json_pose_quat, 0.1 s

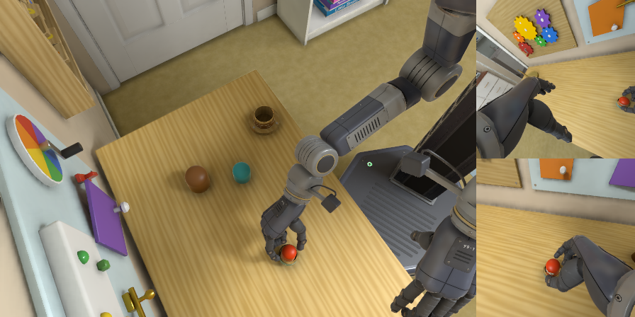R 503 -227 51, 27 47 -84, 87 -50 0, 27, tips 15 18 124, 15 76 125, 6 44 72, -10 40 63, -21 39 57. L 463 -47 289, 3 -7 -100, -97 -25 -1, 96, tips 15 12 123, 21 -106 124, 4 -106 125, -13 -107 122, -28 -104 102. Camera 659 -184 898, -30 -29 -91, -60 80 -6
{"right": {"position": [0.503, -0.227, 0.051], "rotation": [0.141, -0.831, -0.479, -0.247], "gripper": 0.027, "thumb": [0.015, 0.018, 0.124], "index": [0.015, 0.076, 0.125], "middle": [0.006, 0.044, 0.072], "ring": [-0.010, 0.040, 0.063], "little": [-0.021, 0.039, 0.057]}, "left": {"position": [0.463, -0.047, 0.289], "rotation": [0.021, 0.789, -0.613, 0.033], "gripper": 0.096, "thumb": [0.015, 0.012, 0.123], "index": [0.021, -0.106, 0.124], "middle": [0.004, -0.106, 0.125], "ring": [-0.013, -0.107, 0.122], "little": [-0.028, -0.104, 0.102]}}

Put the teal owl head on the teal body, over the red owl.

{"right": {"position": [0.503, -0.228, 0.051], "thumb": [0.015, 0.017, 0.124], "middle": [0.007, 0.044, 0.073], "ring": [-0.010, 0.040, 0.065], "little": [-0.021, 0.039, 0.059]}, "left": {"rotation": [0.021, 0.789, -0.613, 0.034]}}
